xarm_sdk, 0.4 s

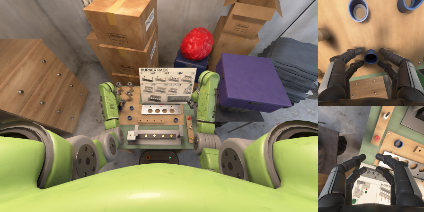R 455 -247 154, 0 0 -100, -35 94 0, 22, tips 19 -19 146, 18 19 147, -18 19 147, -18 -19 146. L 500 326 20, 0 0 -100, -96 27 0, 36, tips 19 26 147, 18 -26 146, -18 -26 147, -18 25 147. Base. Head 0 62. Camera 98 0 809, 47 0 -88, 0 -100 0
right.set_servo_cartesian([455.1, -246.5, 154.2, 180.0, -0.2, -159.8])
right.set_gripper_position(146)
right.move_thumb(18.7, -18.8, 146.2)
right.move_index(18.4, 18.8, 146.7)
right.move_middle(-18.4, 19.3, 146.7)
right.move_ring(-18.4, -19.2, 146.3)
left.set_servo_cartesian([500.2, 325.5, 20.2, -179.9, -0.1, -105.5])
left.set_gripper_position(241)
left.move_thumb(18.5, 25.8, 146.8)
left.move_index(18.4, -26.0, 146.5)
left.move_middle(-18.4, -25.7, 146.7)
left.move_ring(-18.4, 25.5, 146.7)
base.move(0.0, 0.0, 0.0)
head.move(-0.1, 62.0)

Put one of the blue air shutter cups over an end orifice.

right.set_servo_cartesian([455.0, -246.4, 154.3, 179.9, -0.2, -159.8])
right.set_gripper_position(147)
right.move_thumb(18.7, -18.0, 145.9)
right.move_index(18.4, 19.1, 146.8)
right.move_middle(-18.4, 19.8, 146.4)
right.move_ring(-18.4, -19.1, 146.3)
left.set_servo_cartesian([500.2, 325.5, 20.3, -179.9, -0.1, -105.5])
left.set_gripper_position(65)
left.move_thumb(18.5, 13.1, 146.8)
left.move_index(18.4, -11.9, 146.5)
left.move_middle(-18.4, -13.6, 146.7)
left.move_ring(-18.4, 13.5, 146.7)
base.move(0.0, -0.1, 0.0)
